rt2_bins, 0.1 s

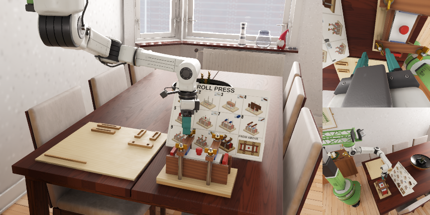R 732 -187 170, 1 0 -100, -82 -57 -1, 52. Base. Camera -343 -820 694, 77 54 -33, 58 -82 2

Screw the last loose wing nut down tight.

0 128 125 127 128 128 128 114 128 128 128
